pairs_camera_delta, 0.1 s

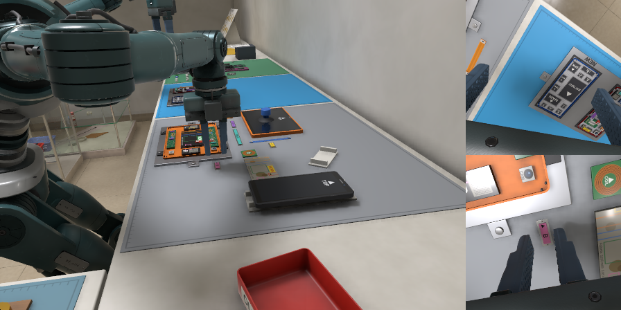R -37 -15 716, 5 90 42, 99 -10 9, 23. L -208 -347 1015, 6 91 42, -46 -35 81, 110. Base. Camera 1179, -6 -91 -42

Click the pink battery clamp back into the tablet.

R: position x=+1 y=+13 z=+1 rotation rx=+0.1 ry=+0.0 rz=+0.0 grip=-12 | L: position x=+0 y=+0 z=+0 | base forward=+0 left=+0 turn_left=+0.0
